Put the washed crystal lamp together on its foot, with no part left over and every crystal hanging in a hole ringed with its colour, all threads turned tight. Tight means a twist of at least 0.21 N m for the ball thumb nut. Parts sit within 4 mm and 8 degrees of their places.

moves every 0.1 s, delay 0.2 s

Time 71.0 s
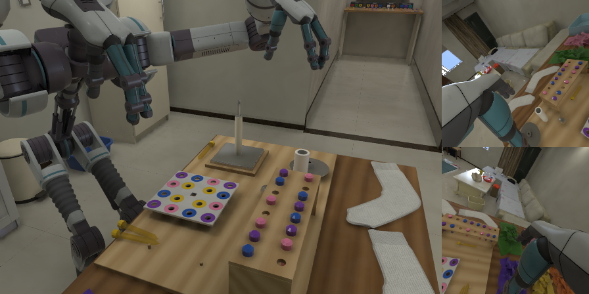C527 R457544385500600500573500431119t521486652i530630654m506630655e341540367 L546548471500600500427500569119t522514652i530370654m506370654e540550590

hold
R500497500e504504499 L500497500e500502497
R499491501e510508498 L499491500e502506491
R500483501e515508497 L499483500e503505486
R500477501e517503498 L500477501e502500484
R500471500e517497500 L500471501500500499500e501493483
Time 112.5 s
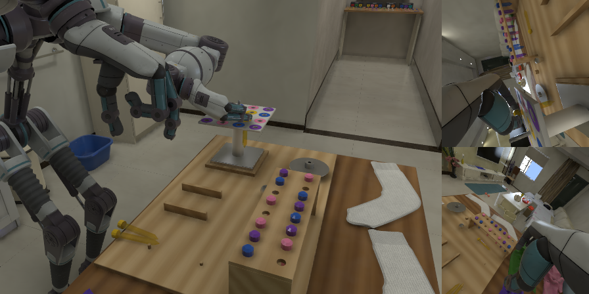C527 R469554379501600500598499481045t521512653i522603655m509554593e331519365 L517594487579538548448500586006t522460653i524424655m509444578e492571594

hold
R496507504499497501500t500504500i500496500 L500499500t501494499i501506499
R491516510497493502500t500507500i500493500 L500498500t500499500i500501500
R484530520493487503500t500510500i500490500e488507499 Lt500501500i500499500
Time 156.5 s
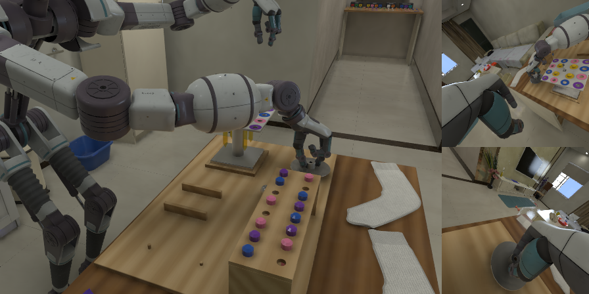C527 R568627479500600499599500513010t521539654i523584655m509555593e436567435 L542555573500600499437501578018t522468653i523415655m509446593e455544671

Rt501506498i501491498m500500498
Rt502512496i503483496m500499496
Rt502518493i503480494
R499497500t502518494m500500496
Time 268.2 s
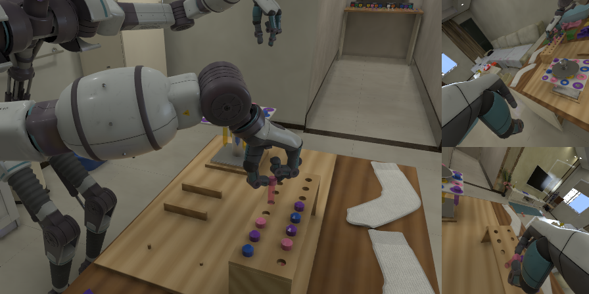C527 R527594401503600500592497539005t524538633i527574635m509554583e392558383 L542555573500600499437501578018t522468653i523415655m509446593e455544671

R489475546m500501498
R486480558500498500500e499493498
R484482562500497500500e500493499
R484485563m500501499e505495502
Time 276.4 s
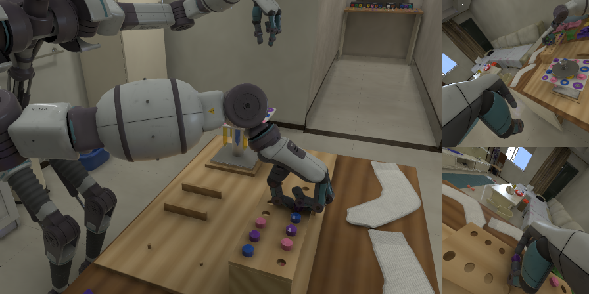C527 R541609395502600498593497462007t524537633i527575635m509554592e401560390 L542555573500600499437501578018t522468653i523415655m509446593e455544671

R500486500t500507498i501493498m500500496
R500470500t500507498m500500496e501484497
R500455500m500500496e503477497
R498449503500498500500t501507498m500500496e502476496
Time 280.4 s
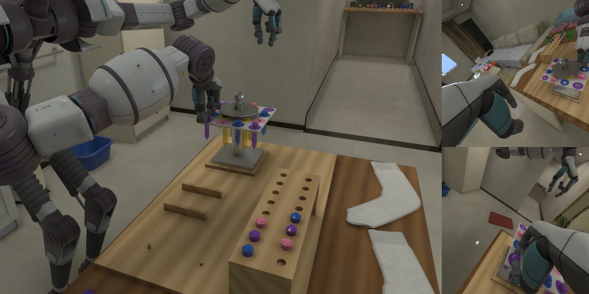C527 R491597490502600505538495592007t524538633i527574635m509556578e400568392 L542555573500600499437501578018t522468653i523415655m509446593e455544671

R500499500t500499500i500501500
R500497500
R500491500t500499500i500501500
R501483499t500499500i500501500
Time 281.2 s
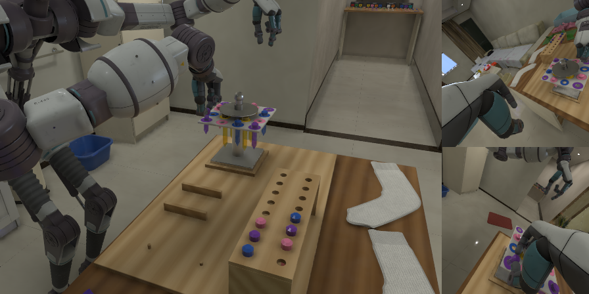C527 R492589487502600505542495591014t524533633i526579636m509556579e400564390 L543555573500600499437501578018t522468653i523415655m509446593e455544671

R526496439500523500500i500501500m500499509
R527500438499525500500t500502500m500500506
R528503438499527500500
R528504438499528500500
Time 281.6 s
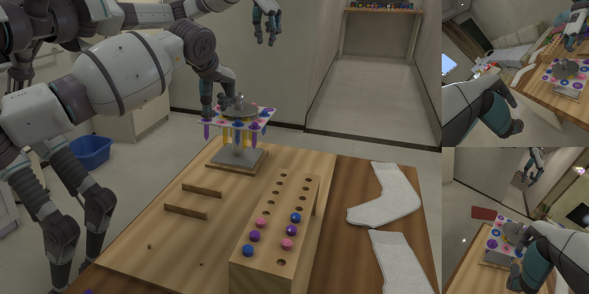C527 R502586465502600504567495574017t524531633i525584635m509554591e393560384 L542555573500600499437501578018t522468653i523415655m509446593e455544671

R527506438499528500500m499500501e487493491
R527507438499529499500e490494493
R528508438499529499500m500500501e493494495
R528510438499529500500
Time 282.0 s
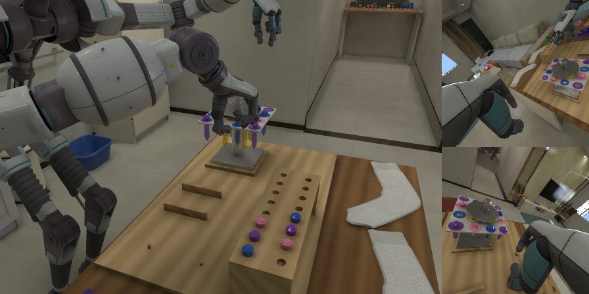C527 R513587441503600503590496543017t524532633i526584635m508554592e388558381 L542555573500600499437501578018t522468653i523415655m509446593e455544671

R528510438499529500500
R528512439498529500500
R528514440498528500500
R528515440498526500500e513498507
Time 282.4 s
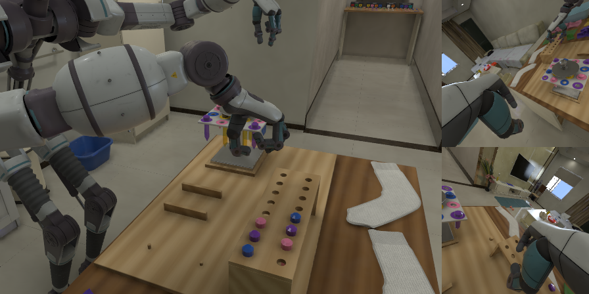C527 R524591415503600501600497505017t524532633i526584635m509554593e389557381 L542555573500600499437501578018t522468653i523415655m509446593e455544671

R527518442498524499500e514499508
R524520446498522499500e516501510
R518525462499516499500e513507510
R511527477499511500500e509509508
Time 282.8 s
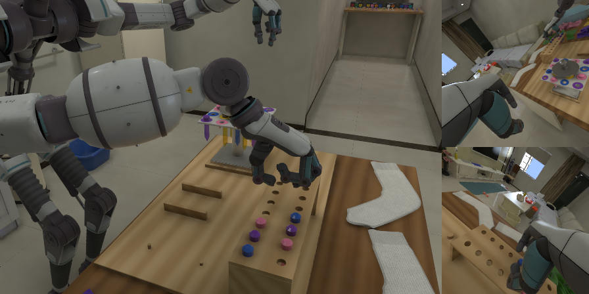C527 R534598392502600500596498471017t524532633i526584635m509554593e395557384 L542555573500600499437501578018t522468653i523415655m509446593e455544671

R505527491e503510505
R502521498
R500511501499500499500
hold
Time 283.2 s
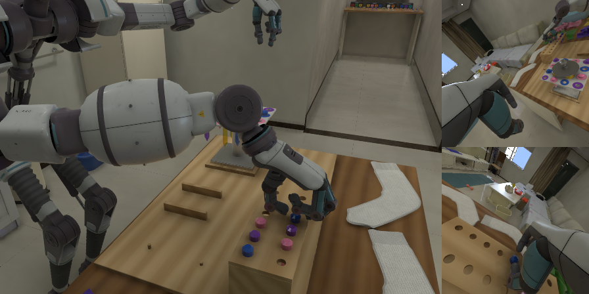C527 R537607386502600499593498462017t524532633i526584635m509554593e397559387 L543555573500600499437501578018t522468653i523415655m509446593e455545671

R500501500
hold
hold
R500500500
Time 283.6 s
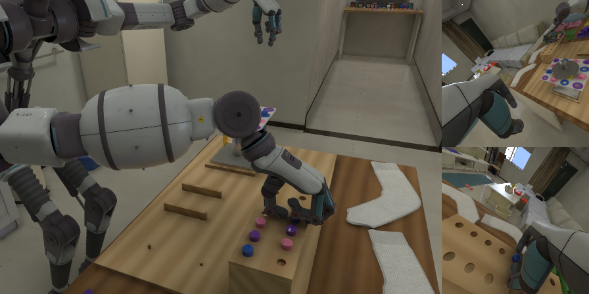C527 R537609386503600499593497462017t524532633i526584635m509554593e397561387 L542555573500600499437501578018t522468653i523415655m509446593e455544671

Rt500502500i500498500
Rt500505500i500495500
hold
Ri500495500
Ri500495500
Rt500501500i500495500
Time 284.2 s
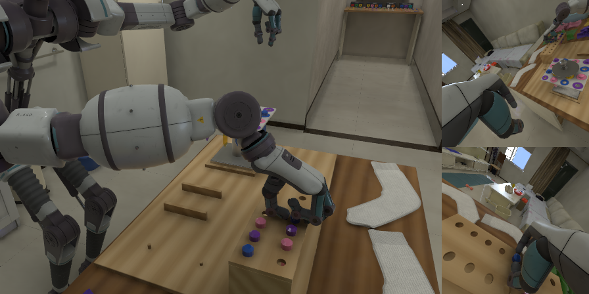C527 R537609386503600499593497462010t524536633i526580635m509554593e397561387 L542555573500600499437501578018t522468653i523415655m509446593e455544671

Rt500502500i500495500
Rt500499499i500499499
Rt501502498i501498498m500500498
Rt501505497i501496497m500499496
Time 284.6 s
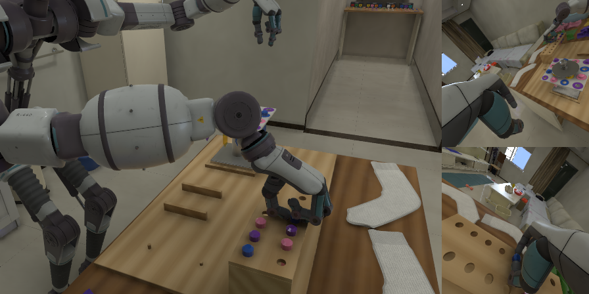C527 R537609386503600499593497462007t524537634i526575636m509554593e397561387 L542555573500600499437501578018t522468653i523415655m509446593e455544671

R500498500t501506498i501495498
R500490500t501506498i501494498m500500496
R500479500m500500496
R500462500i501494498m500500496
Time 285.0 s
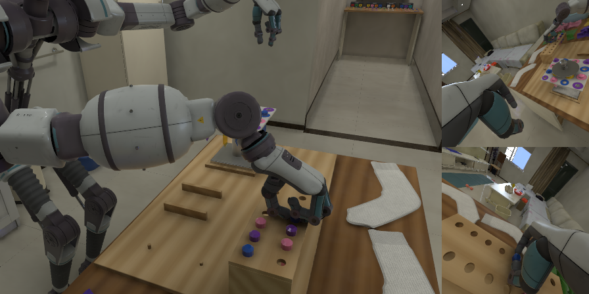C527 R537608386503600499593497462005t524538632i527575634m509553589e397560387 L542555573500600499437501578018t522468653i523415655m509446593e455544671

R500451501t501506498m500500496
R498450506500496500500m500500496e501477496
R494461516500491501500e498481495
R488470532500483500500i501494498m500500496e491489492
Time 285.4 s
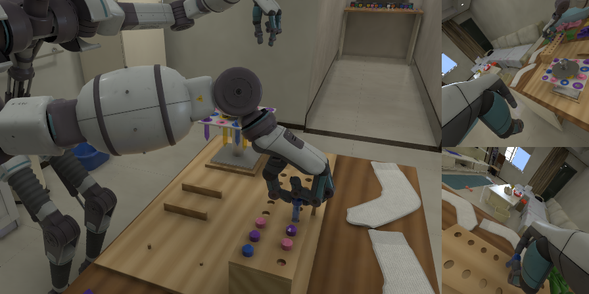C527 R537593386503600499593497462005t524538632i527574635m509554584e397554386 L542555573500600499437501578018t522468653i523415655m509446593e455544671

R483477549500476500500e489496492
R479481558500471500500
R477484561501468501500m500502499
R478487560501467501500
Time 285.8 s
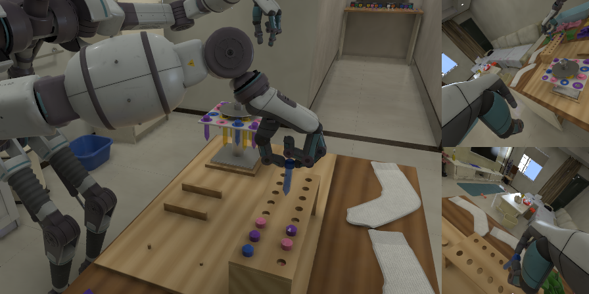C527 R532581401503600498599496487005t524538632i527574635m509554580e393551383 L542555573500600499437501578018t522468653i523415655m509446593e455544671

R479489557501467501500
R480490556501467501500e504501503
R480491555502467501500
R480492555502468501500
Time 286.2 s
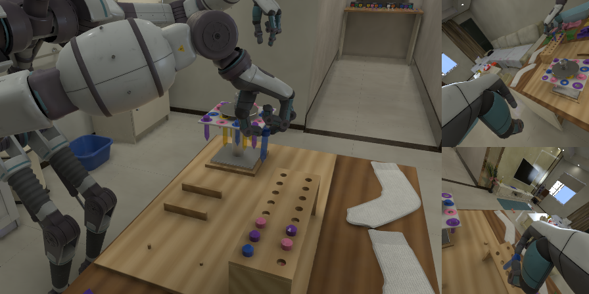C527 R524577421503600499596497526006t524538632i527574635m509556579e393552382 L542555573500600499437501578018t522468653i523415655m509446593e455544671

R481494555501468501500
R481494555501467501500
R481495556501467501500
R480496556501467501500e525502519
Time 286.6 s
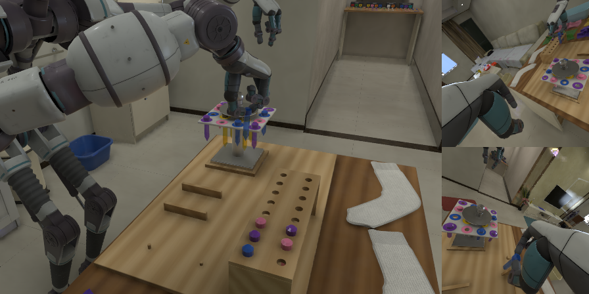C527 R515573446503600501572497569006t524538632i527574635m509556579e399553387 L542555573500600499437501578018t522468653i523415655m509446593e455544671

R480496557501468501500
R479496558500468501500
R478498561500468502500
R478500563500467502500
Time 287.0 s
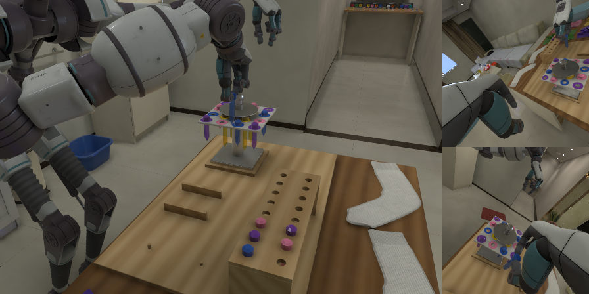C527 R507571468502600502535497594006t524538632i527574635m509556579e409555394 L542555573500600499437501578018t522468653i523415655m509446593e455544671

R478502563501469501500e533503534
R481507556501473501500e527504531
R484512544500479501500
R490517526500488501500
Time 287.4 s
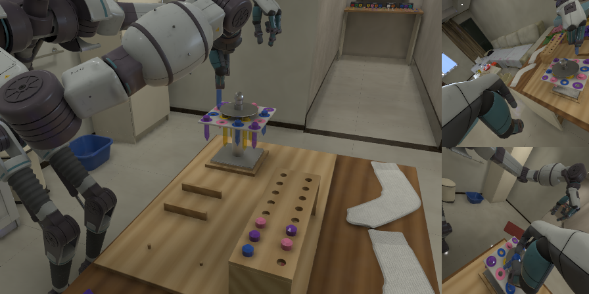C527 R498571493501600502492498600006t524538632i527574635m509556579e421556407 L543555573500600499437501578018t522468653i523415655m509446593e455544671

R496517510500495501500
R500511501
hold
hold
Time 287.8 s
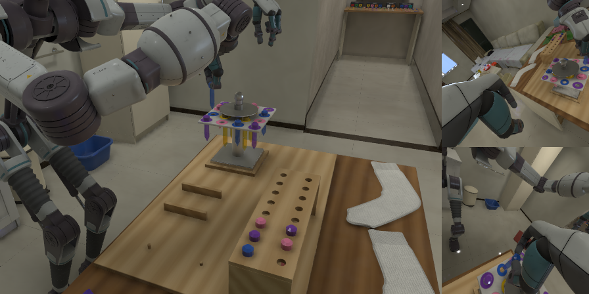C527 R495577502500600502477498597006t524538632i527574635m509556579e424559411 L542555573500600499437501578018t522468653i523415655m509446593e455544671

hold
R501503501503500500500
R501508501505500499500
R501519500505500499500
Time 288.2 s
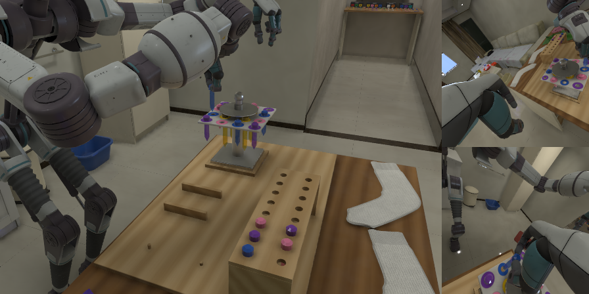C527 R495578502499600502477498597006t524538632i527574635m509556579e424560411 L542555573500600499437501578018t522468653i523415655m509446593e455544671

R501527500
R500535501e493518499
R500535501e493516499
R500530500e494513499
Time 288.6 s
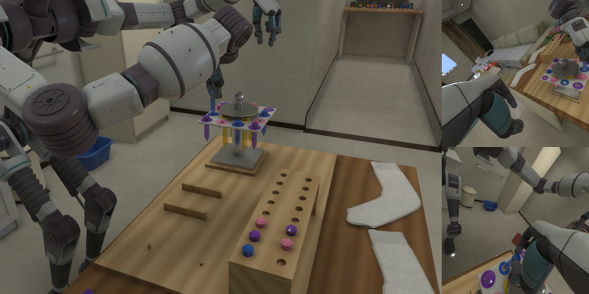C527 R496586502500600508476493597006t524538632i527574635m509556579e421567411 L542555573500600499437501578018t522468653i523415655m509446593e455544671

R500521499
R500510499t501506499i501493497m500500499
R500504500
hold
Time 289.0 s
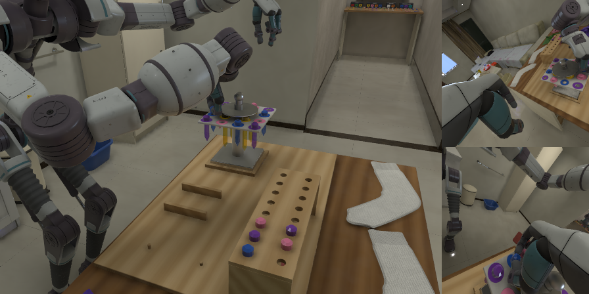C527 R496597502500600508476493597006t525538632i527574635m509556579e419572411 L542555573500600499437501578018t522468653i523415655m509446593e455544671

hold
R500499500t500503499i500497498
Rt500500499i501500500
R500498500t500499500i500501500
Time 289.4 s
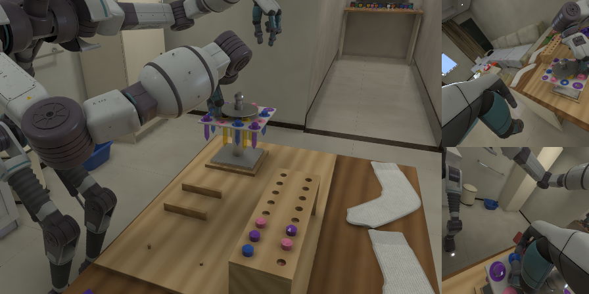C527 R496597502500600508476493597006t525538633i527574635m509556578e419572411 L542555573500600499437501578018t522468653i523415655m509446593e455544671

R500497500
R500490500t500499500i499501500
R500483498t500498500i500501500
R502477491500503500500t500495500i499505500m500500501
